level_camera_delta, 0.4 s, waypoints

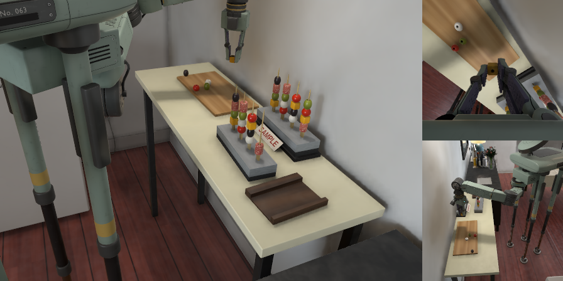R 90 423 1243, 0 100 1, 96 0 -29, 20. Base. Camera 598, 2 53 85, 100 -4 0

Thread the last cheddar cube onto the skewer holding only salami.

R509484400499525500499
